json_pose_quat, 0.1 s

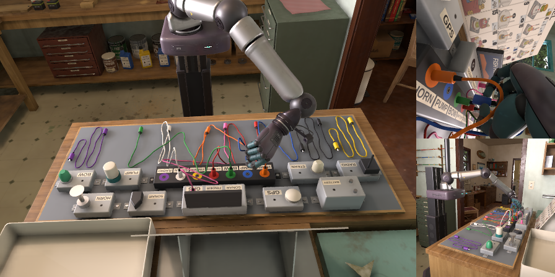R 660 193 1005, -13 -79 -60, 98 -20 6, 3, tips 17 34 106, 20 58 108, 6 45 62, -10 42 56, -22 41 51. Base. Camera 1314 123 1708, -73 -4 -68, 0 100 -6
{"arm": {"position": [0.660, 0.193, 1.005], "rotation": [0.302, 0.702, 0.554, -0.330], "gripper": 0.003, "thumb": [0.017, 0.034, 0.106], "index": [0.020, 0.058, 0.108], "middle": [0.006, 0.045, 0.062], "ring": [-0.010, 0.042, 0.056], "little": [-0.022, 0.041, 0.051]}, "base": [0.000, 0.000, 0.000]}

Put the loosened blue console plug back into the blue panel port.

{"arm": {"position": [0.663, 0.190, 0.979], "rotation": [0.307, 0.689, 0.559, -0.344], "gripper": 0.000, "thumb": [0.019, 0.046, 0.099], "index": [0.021, 0.045, 0.100], "middle": [0.006, 0.044, 0.063], "ring": [-0.011, 0.042, 0.057], "little": [-0.021, 0.041, 0.052]}}
